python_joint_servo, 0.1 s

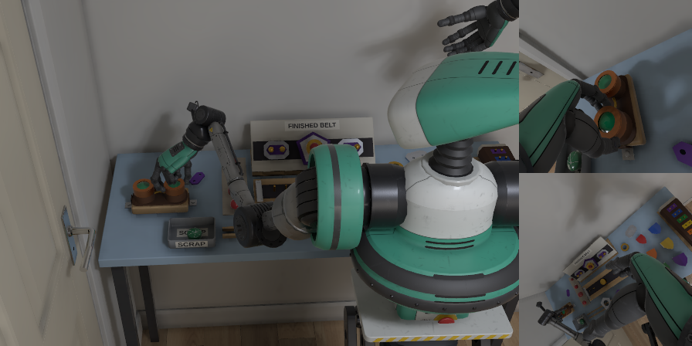R joints 83 37 -26 107 87 -109 133, 440 -95 510, 10 91 -41, 57 -39 -73, 96, tips 15 -12 123, 21 106 124, 4 106 125, -13 107 122, -28 104 102. L joints 34 21 15 76 -29 -106 76, 465 549 73, 0 1 -100, 32 -95 -1, 49, tips 14 -14 124, 23 -77 126, 6 -78 125, -10 -42 56, -22 -42 51. Torso joints 322. Base. Camera -868 374 1171, 78 -3 -63, -4 -100 0
right.servo_j([1.444, 0.642, -0.450, 1.864, 1.516, -1.900, 2.329])
right.gripper.move(0.096)
right.move_thumb(0.015, -0.012, 0.123)
right.move_index(0.021, 0.106, 0.124)
right.move_middle(0.004, 0.106, 0.125)
right.move_ring(-0.013, 0.107, 0.122)
right.move_little(-0.028, 0.104, 0.102)
left.servo_j([0.587, 0.365, 0.254, 1.327, -0.500, -1.848, 1.333])
left.gripper.move(0.049)
left.move_thumb(0.014, -0.014, 0.124)
left.move_index(0.023, -0.077, 0.126)
left.move_middle(0.006, -0.078, 0.125)
left.move_ring(-0.010, -0.042, 0.056)
left.move_little(-0.022, -0.042, 0.051)
torso.move(0.322)
base.move(0.000, 0.000, 0.000)

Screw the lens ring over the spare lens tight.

right.servo_j([1.444, 0.642, -0.451, 1.864, 1.515, -1.899, 2.328])
left.servo_j([0.384, 0.431, 0.280, 1.563, -0.256, -1.657, 0.954])
left.gripper.move(0.034)
left.move_thumb(0.016, -0.031, 0.122)
left.move_index(0.023, -0.069, 0.124)
left.move_middle(0.006, -0.070, 0.124)
left.move_ring(-0.011, -0.043, 0.056)
left.move_little(-0.021, -0.041, 0.051)
